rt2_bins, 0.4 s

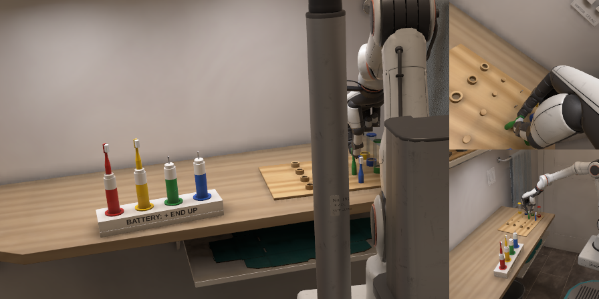R 676 -52 82, -1 0 -100, 100 4 -1, 0, tips 21 53 176, 23 80 178, 9 62 99, -14 58 88, -30 57 79. Camera -913 320 639, 95 -2 -31, -4 -100 -8

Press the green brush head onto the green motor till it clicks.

0 127 131 147 128 128 128 255 128 128 128 128 129 128 128 128 125 128 129 125 127 129 126
